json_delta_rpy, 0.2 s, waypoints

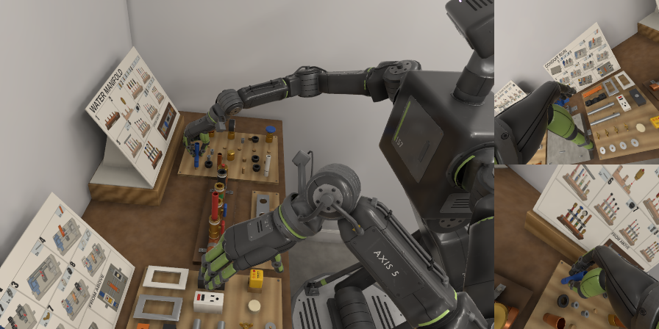R 618 -317 878, 0 0 -100, 99 -14 0, 7, tips 15 33 124, 24 54 125, 6 57 126, -10 40 58, -21 40 52. L 519 298 1113, 0 0 -100, -100 0 0, 96, tips 15 12 123, 21 -106 124, 4 -106 125, -13 -107 122, -28 -104 102. Base. Camera 584 650 1635, -11 -76 -64, -99 8 8

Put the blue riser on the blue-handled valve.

{"right": {"position": {"x": 0.8, "y": -0.9, "z": 13.8}, "grip": 0.00, "thumb": {"thumb_x": 0.8, "thumb_y": 12.1, "thumb_z": -3.6}, "index": {"index_x": -1.2, "index_y": -4.8, "index_z": -1.7}, "middle": {"middle_x": 0.3, "middle_y": -6.9, "middle_z": -3.0}, "ring": {"ring_x": 0.0, "ring_y": 0.7, "ring_z": -1.3}, "little": {"little_x": 0.1, "little_y": 0.7, "little_z": -1.3}}, "left": {"position": {"x": -0.1, "y": -0.1, "z": 0.0}}}
